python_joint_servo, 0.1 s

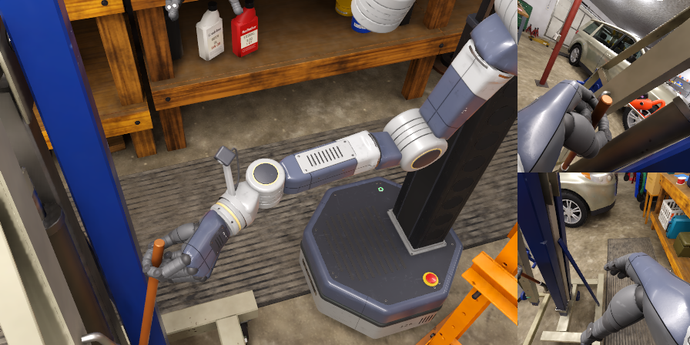R joints -55 80 75 114 -36 -97 -16, 511 -78 1152, 12 63 -76, 97 -25 -5, 96, tips 15 -12 123, 21 106 124, 4 106 125, -13 107 122, -28 104 102. L joints -12 25 19 65 89 25 -26, 708 302 985, 96 -11 -27, -17 -96 -23, 0, tips 18 -44 107, 19 -53 109, 6 -45 61, -10 -43 56, -22 -42 51. Torso joints 647. Camera 639 697 1658, -18 -60 -78, -96 28 0
right.servo_j([-0.967, 1.403, 1.312, 1.992, -0.629, -1.697, -0.279])
right.gripper.move(0.096)
right.move_thumb(0.015, -0.012, 0.123)
right.move_index(0.021, 0.106, 0.124)
right.move_middle(0.004, 0.106, 0.125)
right.move_ring(-0.013, 0.107, 0.122)
right.move_little(-0.028, 0.104, 0.102)
left.servo_j([-0.217, 0.441, 0.334, 1.132, 1.554, 0.431, -0.462])
left.gripper.move(0.000)
left.move_thumb(0.018, -0.044, 0.107)
left.move_index(0.019, -0.053, 0.109)
left.move_middle(0.006, -0.045, 0.061)
left.move_ring(-0.010, -0.043, 0.056)
left.move_little(-0.022, -0.042, 0.051)
torso.move(0.647)

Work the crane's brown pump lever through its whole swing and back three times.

right.servo_j([-0.966, 1.402, 1.313, 1.991, -0.628, -1.697, -0.279])
left.servo_j([-0.226, 0.652, 0.422, 0.985, 1.855, 0.452, -0.940])
left.move_thumb(0.021, -0.063, 0.093)
left.move_index(0.023, -0.035, 0.096)
left.move_middle(0.006, -0.045, 0.063)
left.move_ring(-0.011, -0.043, 0.056)
